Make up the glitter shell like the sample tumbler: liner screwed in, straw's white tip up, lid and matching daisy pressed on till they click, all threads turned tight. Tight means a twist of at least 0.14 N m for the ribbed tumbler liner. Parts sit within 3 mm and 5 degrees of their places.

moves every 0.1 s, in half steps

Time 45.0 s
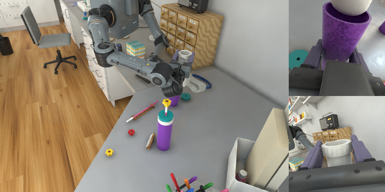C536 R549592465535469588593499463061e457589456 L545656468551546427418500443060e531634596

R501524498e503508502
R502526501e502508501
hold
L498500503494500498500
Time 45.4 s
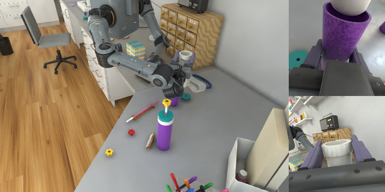C536 R549592464535468588593498463061e458590457 L545656467550547427418500443061e531634596

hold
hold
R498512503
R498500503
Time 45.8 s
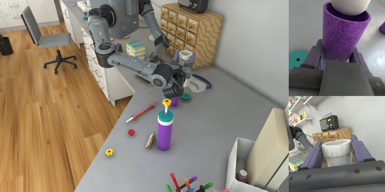C536 R549592464535468588593499462061e458590457 L545655467551545427418500443060e531634596

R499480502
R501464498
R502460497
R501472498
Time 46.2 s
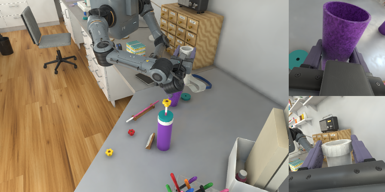C536 R550585464536470588593499462061e457588456 L545655468551545426418500443060e532635596

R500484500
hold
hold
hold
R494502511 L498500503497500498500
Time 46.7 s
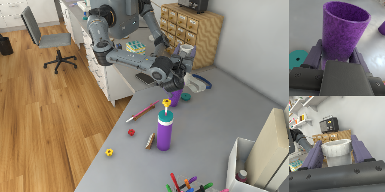C536 R550584464536469588593499462061e457588456 L545655468551545426418500443060e531634596

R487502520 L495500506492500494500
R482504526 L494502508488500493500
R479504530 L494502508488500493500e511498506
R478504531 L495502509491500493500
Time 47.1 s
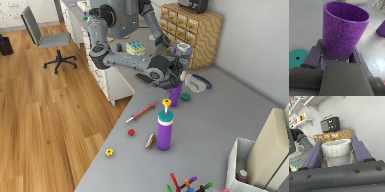C536 R546585470536469588593499462061e452593456 L543656469553536423418500443060e533634598

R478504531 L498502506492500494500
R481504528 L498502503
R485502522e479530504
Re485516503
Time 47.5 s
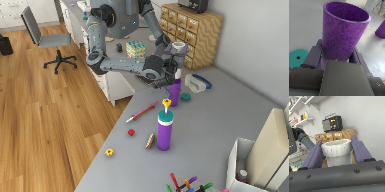C536 R542586476536469588593499462061e447600457 L543656470554531422418500443060e534634598

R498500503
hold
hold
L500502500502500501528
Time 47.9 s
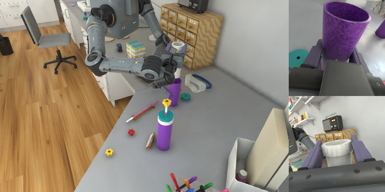C536 R542586476536469588593499462061e446601457 L543656470554531422418500443060e534634598

hold
hold
hold
L500498500
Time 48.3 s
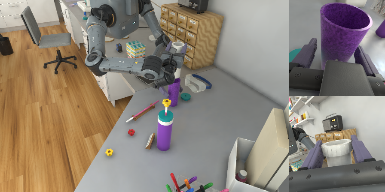C536 R542586476536469588593499462061e446601457 L543656470554532422418500443088e534634598

hold
hold
hold
hold
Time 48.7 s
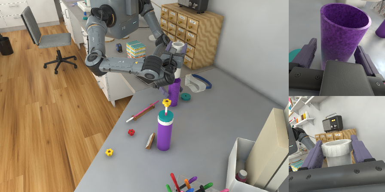C536 R542586476536469588593499462061e446601457 L543656470554532422418500443088e534634598

hold
hold
L501500498506500505500
L501500498514500511500
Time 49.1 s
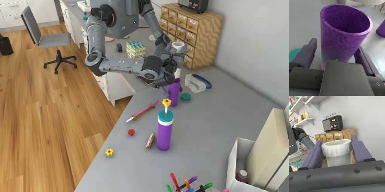C536 R542586476536469588593499462061e446601457 L543656470553534423418500443088e534634598

L501498498516498512500
L501498498515500510500
L500500500511500506500
L500500500
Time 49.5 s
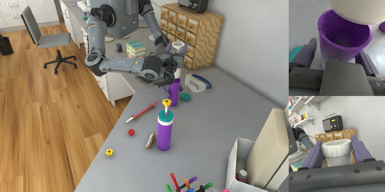C536 R542586476536469588593499462061e446601457 L543656470551546427418500443088e532635597

hold
hold
L499500502500500500460
L499500502500500500460
L499500502500500500460
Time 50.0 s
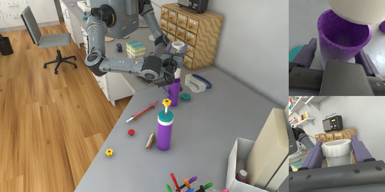C536 R542586476536469588593499462061e446601457 L543656470551546427418500443088e532635597

hold
hold
L502500501500500500460
L502500501500500500460
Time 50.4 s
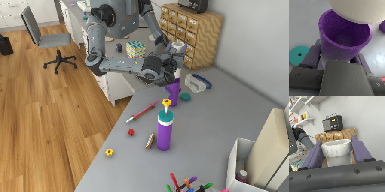C536 R542586476536469588593499462061e446601457 L543655470551546427418500443065e532635597

L500500500500500500490
L500500500500500500490
L500500500500500500490
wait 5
R500512500501500498500
R500524500502500497500
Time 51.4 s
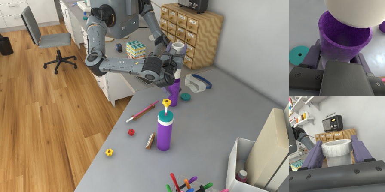C536 R542588476536469588593499462061e446601457 L543655470551546427418500443065e532635597

R500530500
R500530500
R500526500
R500520500
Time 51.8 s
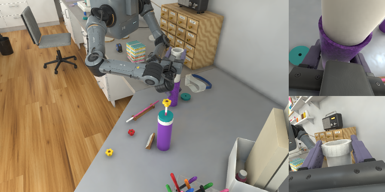C536 R542594476535468588593498462061e446602457 L543655470551546427418500443065e532635597

R500512500
hold
hold
hold
R500516500
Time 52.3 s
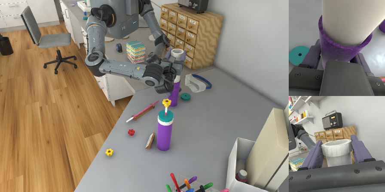C536 R542595476535468588593498462061e446602457 L543655470551546427418500443065e532635597

R500538500
R500564500
R500586500
R500600500
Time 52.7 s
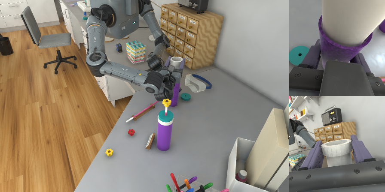C536 R541608476535468588593498462061e447603458 L543655470551546427418500443065e532635597

R502598501502500501500
R502578501
R500558500e512516507
R500540500e508514506
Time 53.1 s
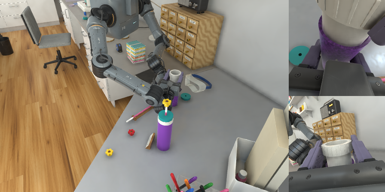C536 R542626476535467588593499462061e451606460 L543655470551546427418500443065e532635597

R500528500e506510505
R500514500e503504502
R500504500e502500501
hold
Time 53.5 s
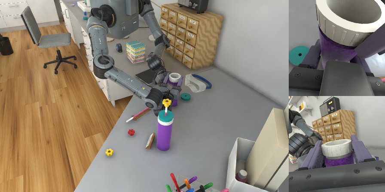C536 R542630476535467588593499462061e451607460 L543655470551546427418500443065e532635597

hold
R500502500500500500525
hold
hold
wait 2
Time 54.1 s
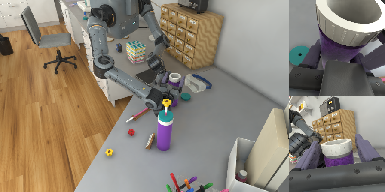C536 R542630476536467588593499462086e452607460 L543655470551546427418500443065e532635597

hold
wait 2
R500500500497498500500
R500500500490498503500
R500500500481496508500
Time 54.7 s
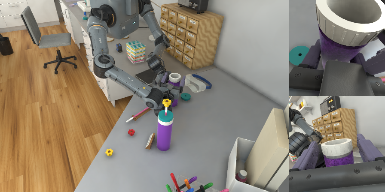C536 R542630476535471589593499463086e452606460 L543655470551546427418500443065e532635597

R500502500465492516500
R501504498450490519500
R500504497444490519500
R497504498442490518500
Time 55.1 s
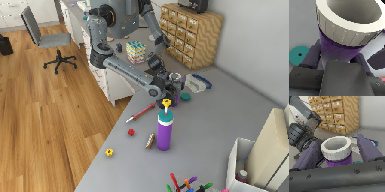C536 R542631476531500595595499469086e452588455 L543655470551546427418500443065e532635598

R497506498440488519500
R498504496435488518500
R499502494434488516500
R498502493435488515500
